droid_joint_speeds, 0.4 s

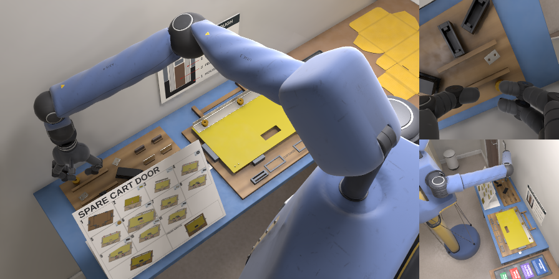R joints 82 10 -107 70 -70 -2 104, 856 23 54, 1 -2 -100, 69 72 -1, 28, tips 0 -26 159, 15 24 160, -15 25 160. Torso joints 910. Base. Camera 16 407 1402, 36 -46 -81, -79 -62 1

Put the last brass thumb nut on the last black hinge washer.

[-0.08, -0.13, -0.01, -0.23, 0.04, 0.01, -0.05, 0.82, 0.000, 0.000, 0.000, 0.000, 0.000, 0.000, 0.000, 0.000, 0.000, 0.000, 0.000, 0.000, 0.000]
